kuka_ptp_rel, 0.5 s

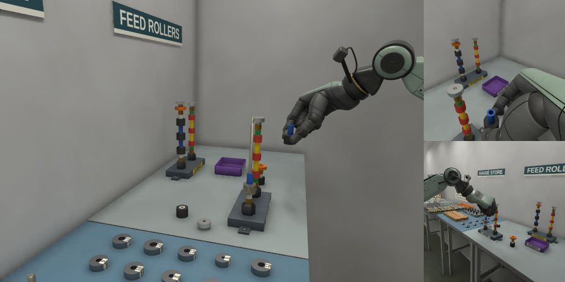R joints 31 -13 133 -13 -74 64, 461 -242 184, 57 6 -82, 9 -100 0, 12, tips 19 34 149, 21 76 150, 8 54 76, -14 52 67. Torso joints 710. Base. Camera 724 454 338, -9 -97 -23, -100 9 2

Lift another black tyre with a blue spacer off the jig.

PTP_REL {A1 9.59, A2 0.21, A3 -18.22, A4 6.46, A5 19.29, A6 -6.47}
GRIP(0.0)
